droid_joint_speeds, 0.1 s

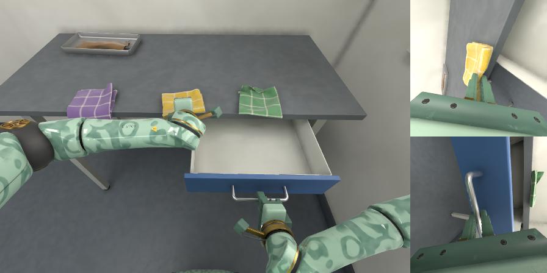R joints 56 40 -120 129 14 -120 64, 352 -165 773, 82 -2 -56, 56 -1 83, 12. L joints 75 20 -91 101 40 -105 37, 592 65 901, 84 10 -53, -53 -6 -85, 8. Torso joints 296. Base. Head 0 52. Camera 158 0 1324, 61 0 -79, 0 -100 0

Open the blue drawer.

[-0.16, 0.01, 0.01, 0.05, -0.06, -0.15, 0.03, 1.00, 0.00, 0.00, 0.00, -0.01, 0.00, 0.01, 0.00, 1.00, 0.000, 0.000, 0.000, 0.00, 0.00, 0.00]
